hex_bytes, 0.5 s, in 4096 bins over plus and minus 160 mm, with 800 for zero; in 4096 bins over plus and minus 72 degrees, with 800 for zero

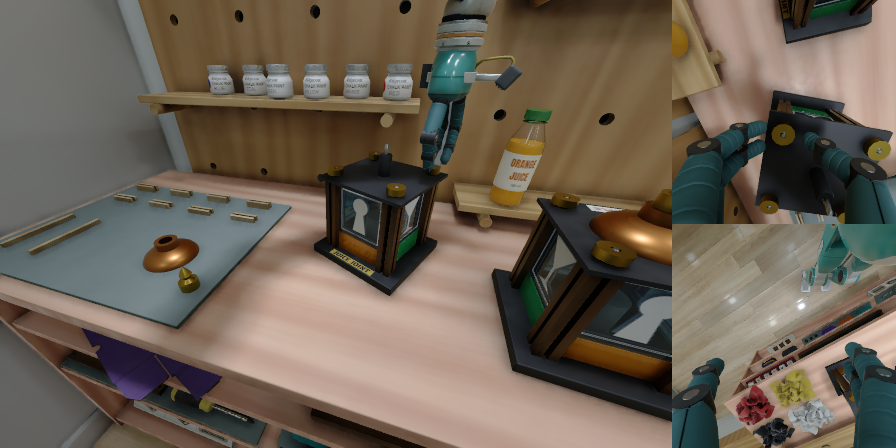R 345 -68 -206, 0 100 0, -71 0 71, 126, tips 0 -75 146, 12 74 147, -12 74 147. L 165 125 410, 1 100 0, -58 1 -81, 39, tips 0 29 145, 12 -27 147, -12 -28 146. Base. Head 45 32. Camera 318, 0 53 85, 100 0 0

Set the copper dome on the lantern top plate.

8008008008008008000008008008008008008008008008004EAA8A59D7FE80676A9C68008438018007B58018007BE801800800800800800
